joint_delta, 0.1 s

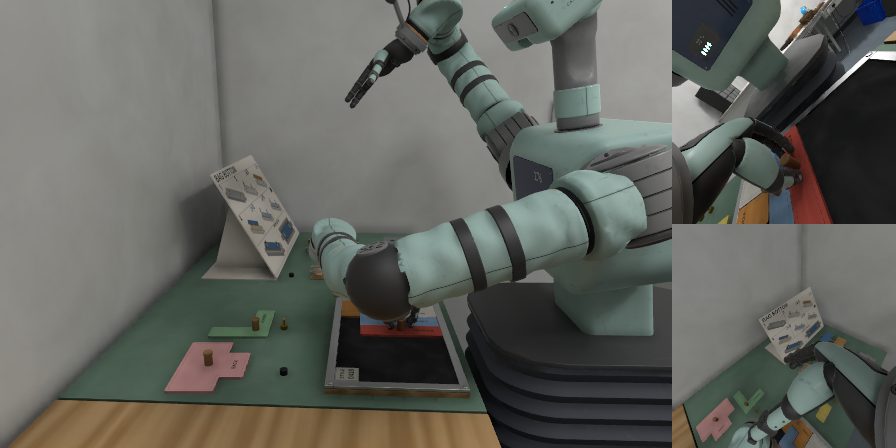R joints 152 75 -87 124 -114 115 -53, 405 -130 451, 52 50 -70, 39 -86 -33, 81, tips 13 -10 103, 18 89 104, 3 90 105. L joints 78 23 -74 87 151 -104 -62, 326 -30 32, -17 -5 -98, 97 17 -17, 23, tips 12 -22 105, 21 -57 106, 5 -58 105. Torso joints 204. Base. Camera 396 784 433, 6 -97 -25, -100 -6 0

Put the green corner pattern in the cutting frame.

L500500500500500500500505t501503500i500497500m500499500 B500500500
